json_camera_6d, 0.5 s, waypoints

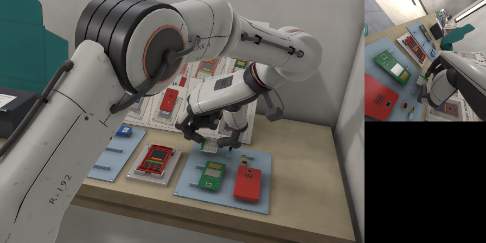R 61 49 998, -3 71 70, -97 -18 14, 16, tips 24 39 155, 24 91 156, 9 62 92, -14 58 83, -30 58 75. Base. Camera 486, 10 -90 -42
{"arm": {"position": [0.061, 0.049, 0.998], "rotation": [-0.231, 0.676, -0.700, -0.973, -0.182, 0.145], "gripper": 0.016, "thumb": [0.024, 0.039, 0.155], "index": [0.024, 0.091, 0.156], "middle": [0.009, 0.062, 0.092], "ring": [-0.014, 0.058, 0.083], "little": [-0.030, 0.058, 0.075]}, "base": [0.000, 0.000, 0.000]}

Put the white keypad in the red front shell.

{"arm": {"position": [0.049, 0.029, 0.976], "rotation": [-0.367, 0.624, -0.690, -0.930, -0.259, 0.261], "gripper": 0.002, "thumb": [0.024, 0.042, 0.153], "index": [0.025, 0.088, 0.155], "middle": [0.009, 0.063, 0.092], "ring": [-0.014, 0.061, 0.081], "little": [-0.030, 0.059, 0.074]}, "base": [0.000, 0.000, 0.000]}
